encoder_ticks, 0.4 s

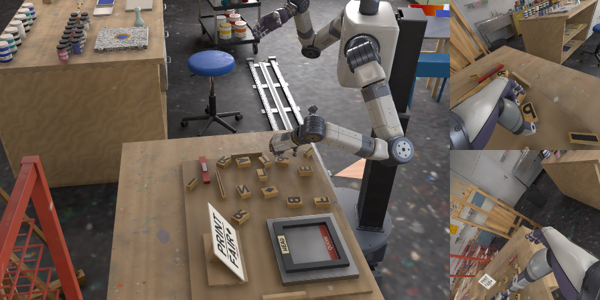R joints 31 34 -9 143 -120 78 -66, 436 -72 360, 10 98 -14, 93 -15 -35, 96, tips 15 -12 123, 21 106 124, 4 106 125, -13 107 122, -28 104 102. L joints -30 30 45 126 76 -82 -9, 325 386 70, -2 -37 -93, -99 14 -3, 48, tips 15 -4 124, 15 -90 125, 6 -43 74, -10 -40 66, -22 -39 60. Torso joints 719. Base. Camera 292 1808 1092, 14 -80 -58, -99 -16 -2
2402,2434,1948,3678,687,2930,1302,96,15,-12,123,21,106,124,4,106,125,-13,107,122,-28,104,102,1709,2395,2560,3485,2916,1120,1946,48,15,-4,124,15,-90,125,6,-43,74,-10,-40,66,-22,-39,60,719,0,0,2048

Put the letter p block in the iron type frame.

2402,2434,1948,3678,687,2930,1301,96,15,-12,123,21,106,124,4,106,125,-13,107,122,-28,104,102,1710,2392,2554,3481,2915,1122,1945,48,15,-4,124,15,-90,125,6,-43,75,-10,-40,66,-21,-39,60,719,0,0,2048
